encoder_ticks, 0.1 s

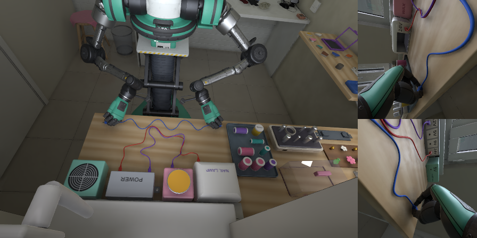R joints 18 32 -45 116 -24 -95 27, 444 -226 14, 3 -67 -74, 100 4 0, 0, tips 14 37 124, 17 57 125, 6 44 72, -10 40 64, -21 39 57. L joints 43 56 -73 120 -1 -98 53, 426 292 14, -3 67 -75, -100 -4 0, 1, tips 15 -36 125, 16 -60 126, 6 -44 74, -10 -40 66, -21 -39 60. Torso joints 230. Base. Camera 934 36 730, -59 7 -80, 0 100 9
2255,2411,1537,3369,1771,964,2356,0,14,37,124,17,57,125,6,44,72,-10,40,64,-21,39,57,2541,2681,1214,3417,2034,935,2653,1,15,-36,125,16,-60,126,6,-44,74,-10,-40,66,-21,-39,60,230,0,0,2048

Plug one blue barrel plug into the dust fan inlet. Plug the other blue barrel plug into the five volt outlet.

2255,2411,1537,3369,1772,964,2356,0,19,69,108,22,27,108,6,44,69,-10,40,61,-21,40,56,2541,2681,1214,3417,2034,936,2653,1,19,-65,111,22,-32,112,6,-44,71,-10,-40,63,-21,-39,58,230,0,0,2048
